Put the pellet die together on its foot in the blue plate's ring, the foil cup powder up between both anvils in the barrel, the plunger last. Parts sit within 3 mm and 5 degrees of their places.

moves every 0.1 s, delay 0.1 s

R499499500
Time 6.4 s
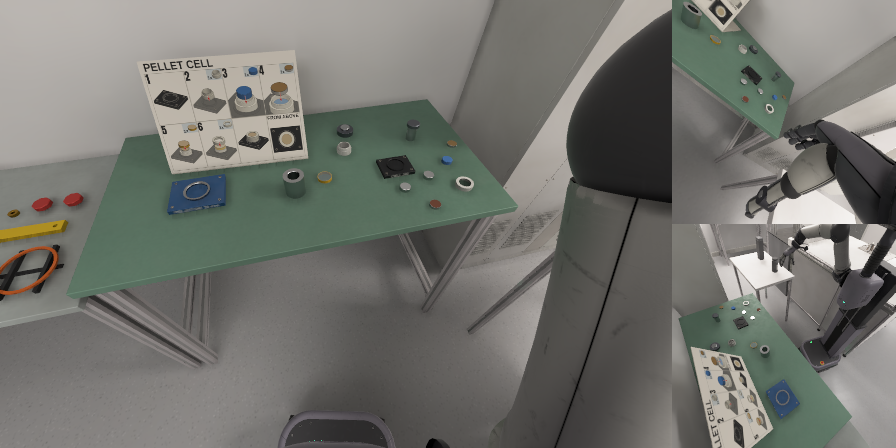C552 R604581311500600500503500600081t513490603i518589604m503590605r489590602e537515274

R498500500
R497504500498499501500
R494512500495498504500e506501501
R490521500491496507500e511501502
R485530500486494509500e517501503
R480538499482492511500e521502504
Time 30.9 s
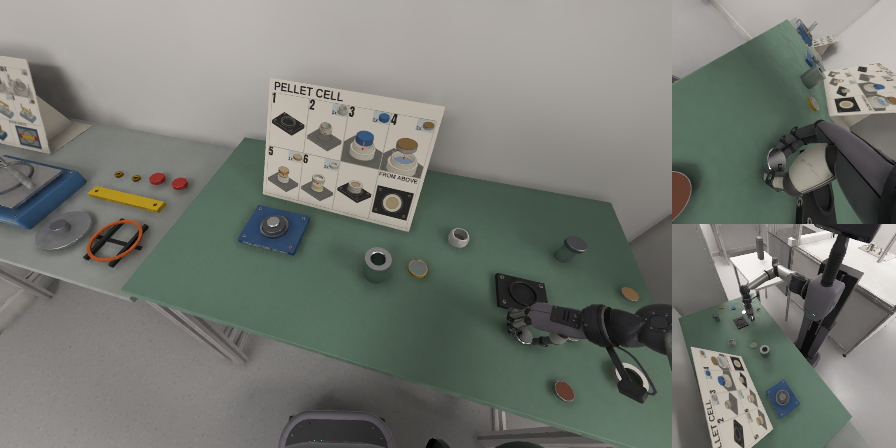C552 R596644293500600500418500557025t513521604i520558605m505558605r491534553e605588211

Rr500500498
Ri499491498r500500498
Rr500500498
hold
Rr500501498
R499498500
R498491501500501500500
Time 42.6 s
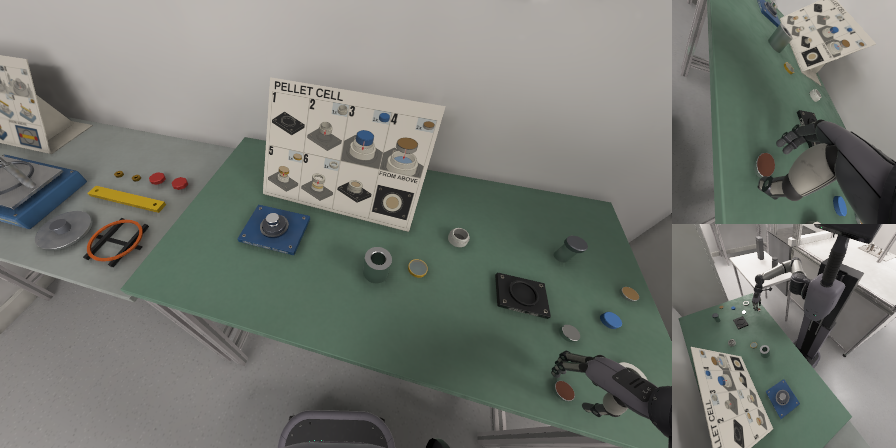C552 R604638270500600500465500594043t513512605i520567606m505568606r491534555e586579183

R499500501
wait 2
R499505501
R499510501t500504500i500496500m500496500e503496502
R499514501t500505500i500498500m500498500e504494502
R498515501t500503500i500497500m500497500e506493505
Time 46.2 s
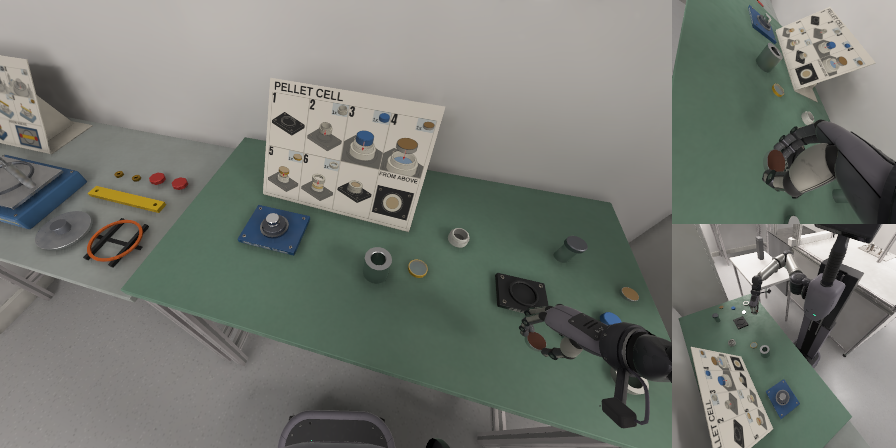C552 R588628289500600499461501592025t512520604i520558605m505558605r491536547e597569194

R441494549
R439495546501498500500
R437495543500498501500t502511497r500501500
R436495541501498501500
R435494539501498500500
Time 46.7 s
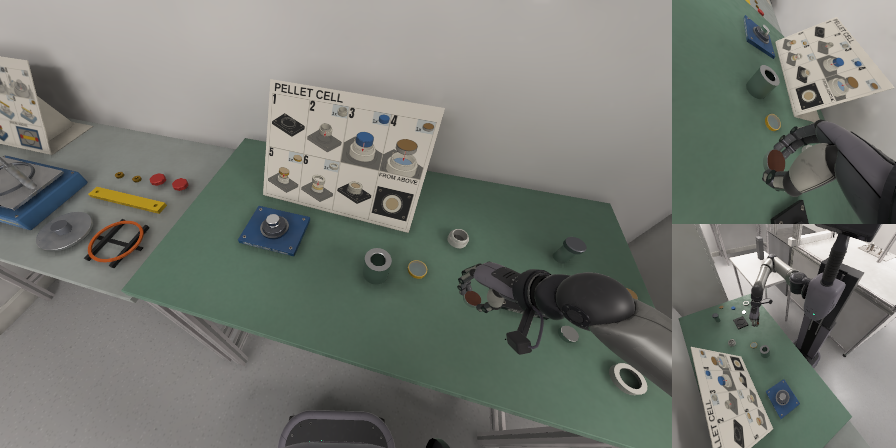C552 R567627306500600499458501591025t513521604i520558605m505558605r491536547e609572219

R434494538501498500500
R433494537501498500500e492514585
R432495535500498500500e485513585
R431495534500497500500e476514583
R431494533
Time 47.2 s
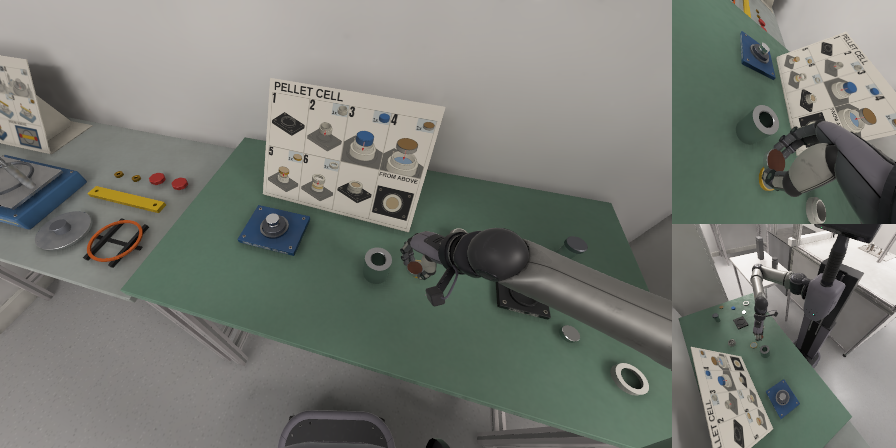C552 R540624322500600499455501590025t514521604i520558605m505558605r491537547e610576252

R431494533501498501500
R431495533501498501500
R432495533501497500500e450505563
R432495533e447503557
R432494533501497500500e442504551
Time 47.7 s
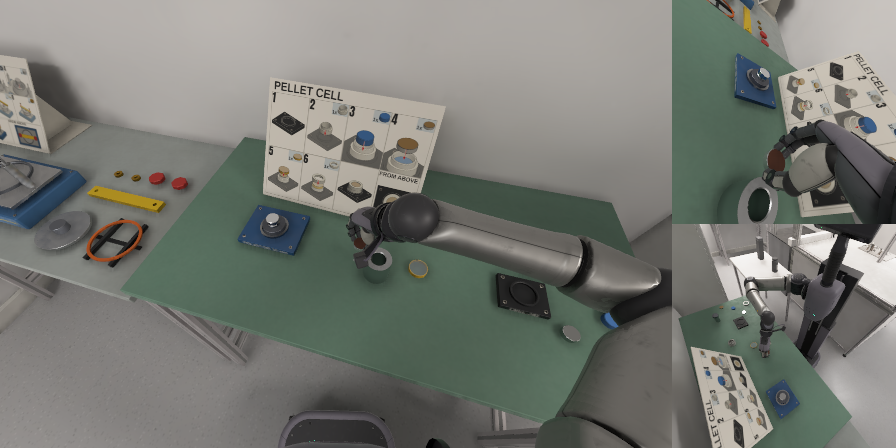C552 R513622336500600499452501588025t514521604i520558605m505558605r491537547e595579282

R432494533
R432494533501497501500
R432495533t500510498
R432497533500497500500e432500528
R433501532
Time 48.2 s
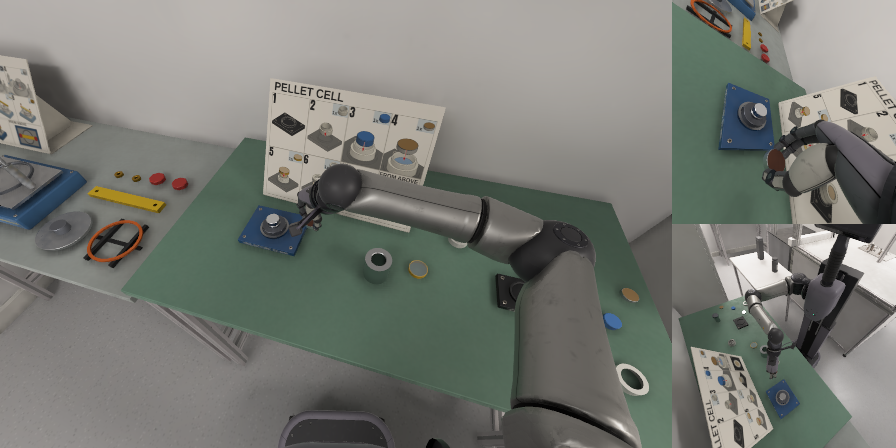C552 R490621348500600500450500586025t513521604i520558605m505558605r491537547e572579300

R438509530501498500500
R445517527501498500500
R461523519
R477525511e473515500
R490520505501499501500e489512499
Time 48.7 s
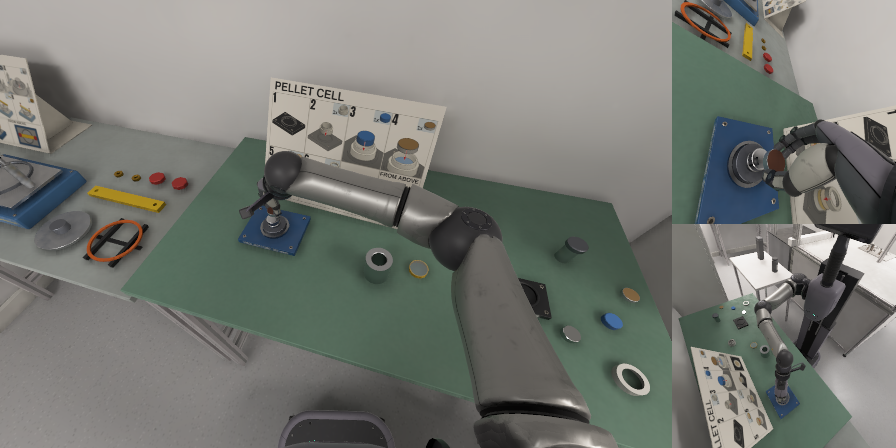C552 R466625360501600499447501585025t513521604i520558605m505558605r491537547e547580306

R497514502e496511499
Re499504500
hold
hold
hold
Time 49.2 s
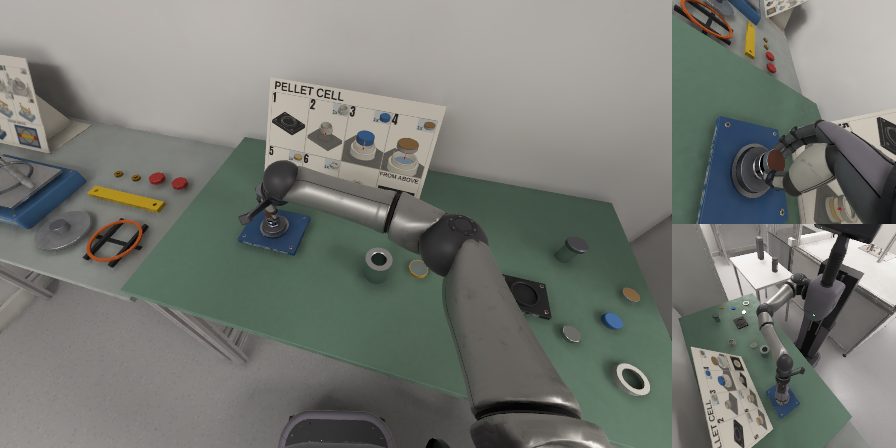C552 R464630361500600500447500585025t513521604i520558605m505558605r491537547e543583306

hold
hold
R500499498
R500499497
hold
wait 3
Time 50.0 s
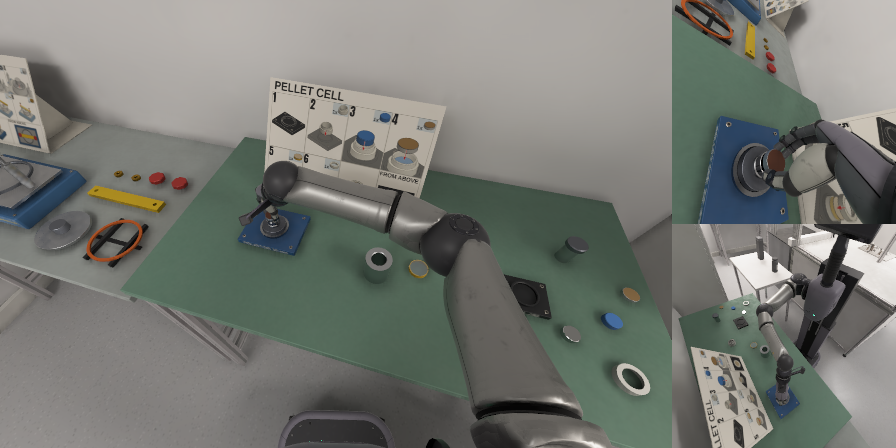C552 R464630361500600500447500585025t513521604i520558605m505558605r491537547e544583306

R500501499
R500502499
R500503499
R500503499t500508498i499496499m500496498
Rt500503500i500499500m500499500
Rt500499500i500501500m500501500
Rt500498500i500502500m500502500
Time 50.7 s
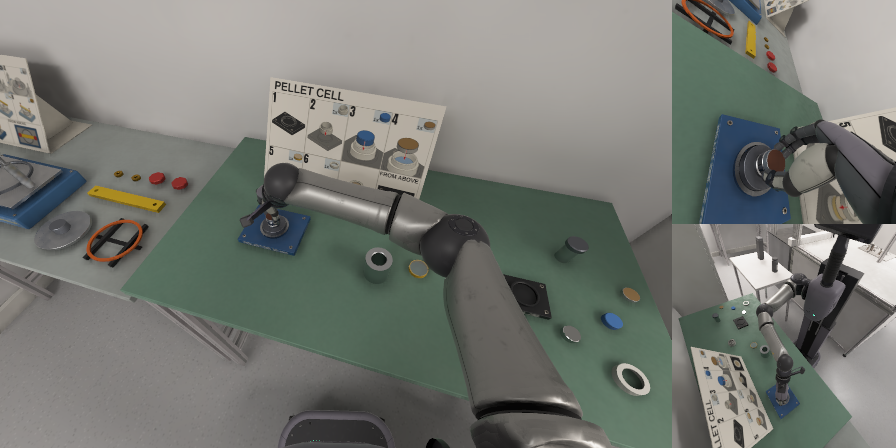C552 R464631361500600500447500585026t513520604i520558605m505558605r491537547e544584306

Rt500497500i500503500m500503500
Rt500496500i500504500m500504500
Rt500496500i500504500m500504500r500499504
Rm500503500r500497505
Rr500498505
Rr500499504
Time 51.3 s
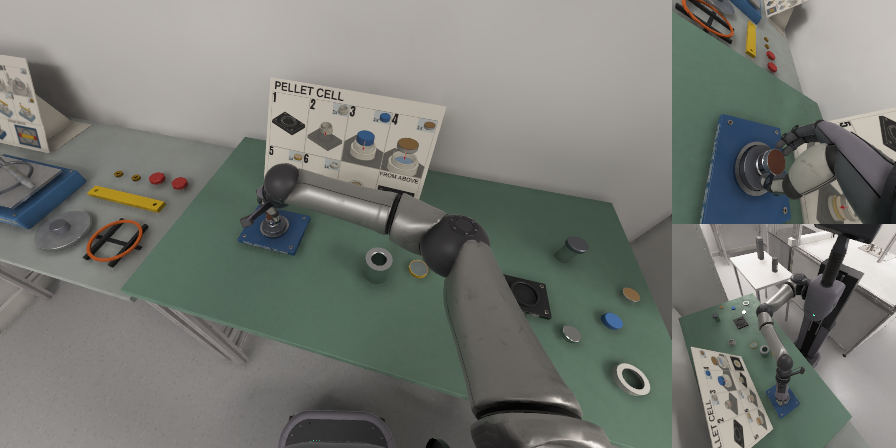C552 R464631361500600500447500585037t513515604i520564605m505564605r491535550e544584306

Rr500500504
hold
hold
R500492499t500497500i500503500m500503500
R504484499500501500500
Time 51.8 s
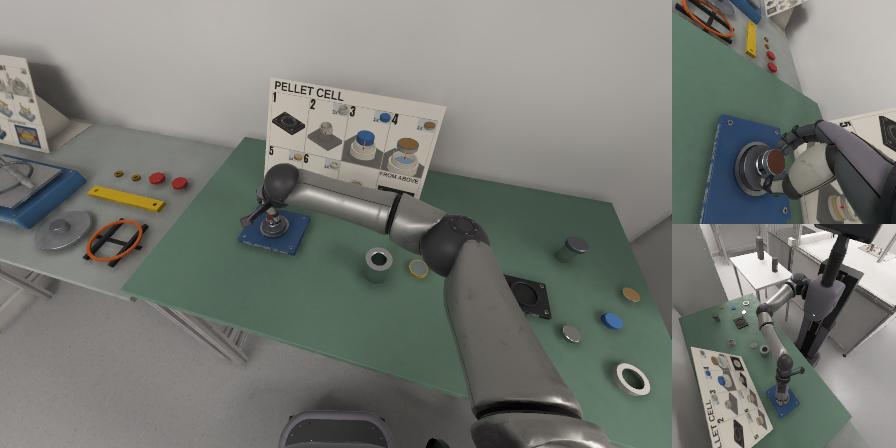C552 R464631361500600500447500585038t513514604i520564605m505565605r491534555e544584306

R519479497500504500500m500502500e519491500
R538479495500507500500e537492497
R555485493500510500500e551495493
R566491492500511500500e557497489
R571497491500512500500e560498484
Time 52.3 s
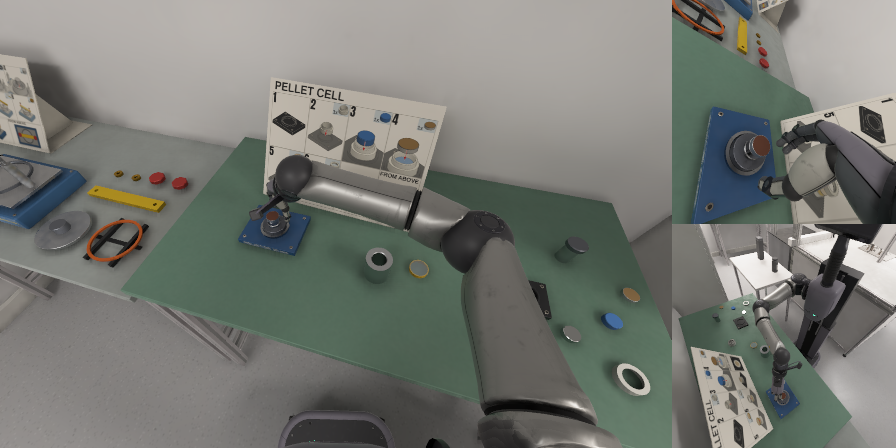C552 R471625360500600500451500587043t513512604i520567605m505567605r491534555e553581305

R572501491500512499500e560499479
R573503490500512499500e557502475
R573503490499512499500
R573503490499512500500
R573504490499512500500
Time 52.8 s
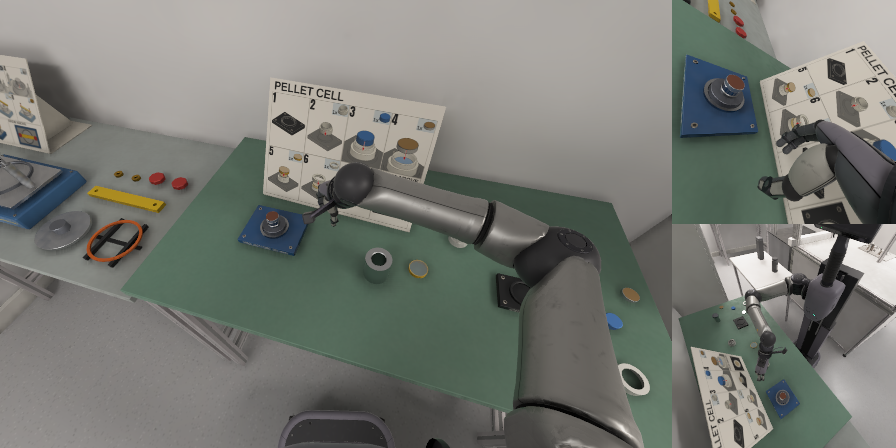C552 R502625356500600500467499594043t513511604i520567605m505567605r491534555e576581297

R572504488500512500500e546500462
R572504486500512500500e544500458
R571503483500512499500e541500455
R571503480500512499500
R569503477500512499500
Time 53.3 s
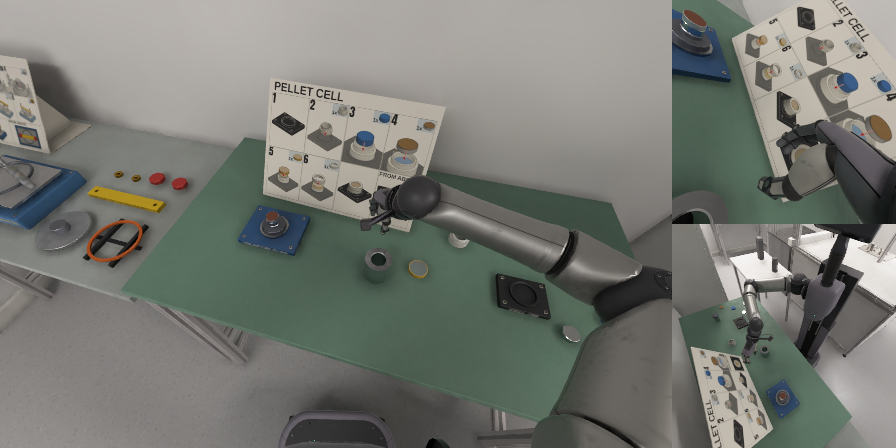C552 R531627352499600500483500598043t513511604i520567605m505567605r491534555e595581282

R568503474500513500500
R566503471499513500500
R565504467499512500500
R564504464499512499500
R562503461500512499500
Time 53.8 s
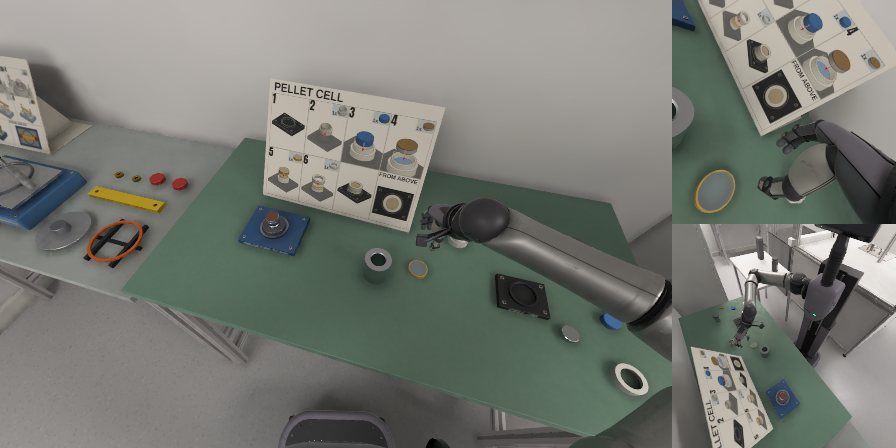C552 R558629342499600500500500600043t513511604i520567605m505567605r491534555e607578261

R560503458500512500500
R559503456500512500500
R557503454500512500500
R556504453500512500500
R556504453499512500500
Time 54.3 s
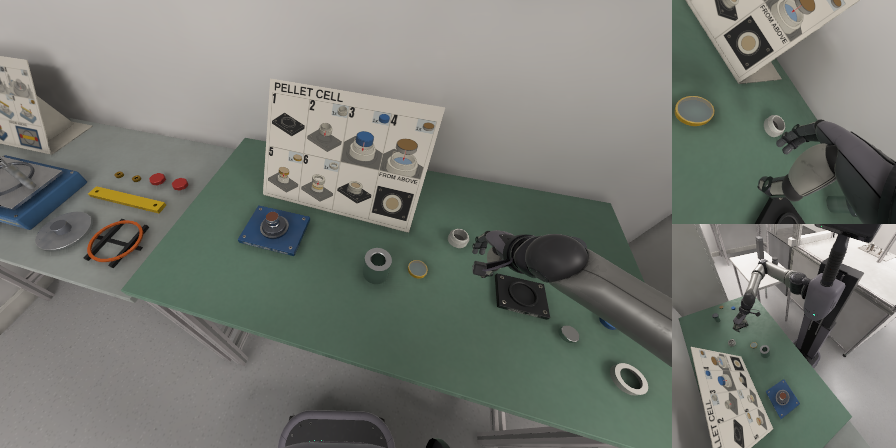C552 R582630325500600501516500599043t513511604i520567605m505567605r491534555e612575235

R556504453499512500500e488485441
R557504453499513499500
R556505454500513499500
R554508455500512499500
R549512459500511500500
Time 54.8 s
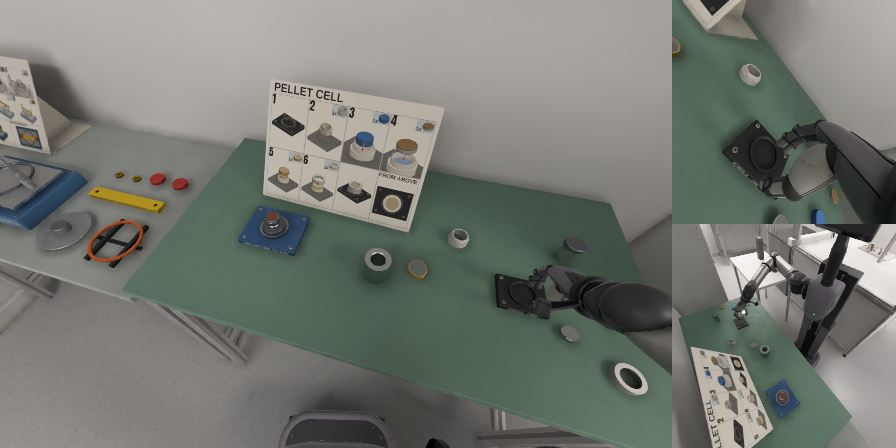C552 R605632307500600500532500595043t513511604i520567605m505567605r491534555e607570212

R537515469500508500500
R524515480
R512512490
R505508496
R502504498499501499500
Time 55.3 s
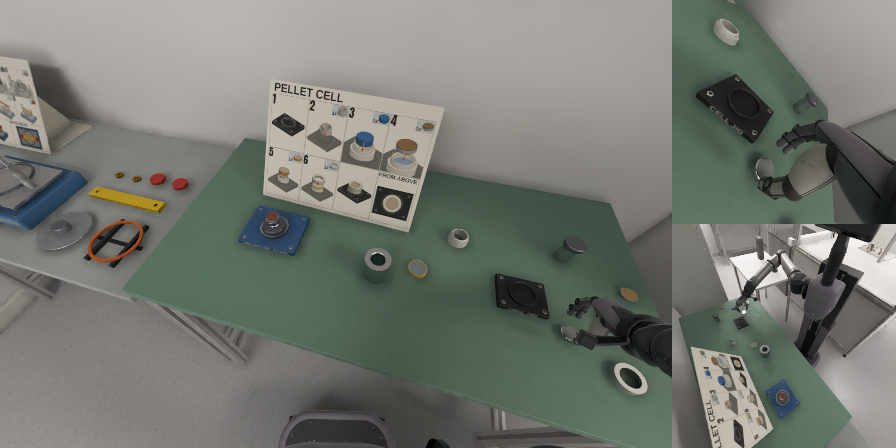C552 R619638295500600501542500591043t513511604i520567605m505567605r491534555e603568204

hold
hold
R499499501500500500500
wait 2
R499505501
R498511501t500504500i500496500m500496500
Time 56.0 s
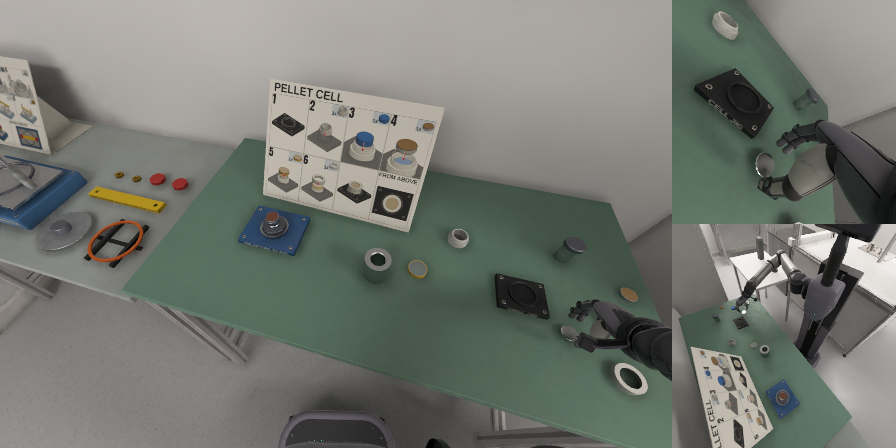C552 R620639295500600500542500591043t513511604i520567605m505567605r491534555e603568204

R498515501t500505500i499498500m500498500
R498516501t500503500i500497500m500497500
Rt500506499i500497499m500497499
R499506500t499500500i500499500m500499500
R499502500t500499500
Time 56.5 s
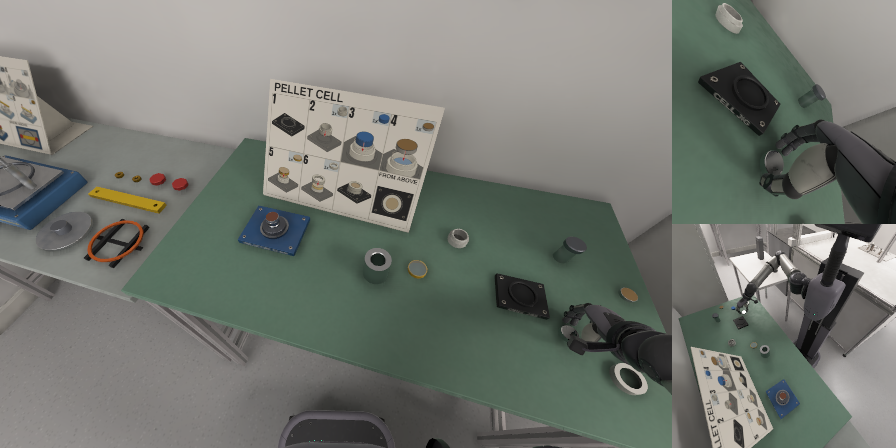C552 R619644295500600500542500591035t513516604i520563605m505563605r491534555e604569205

Rt500502500i500497500m500496500
Rt500504500i500495500m500495500
Ri500495500m500495500
Rt500504500i500495500m500495500
Rt500499500i500499500m500499500
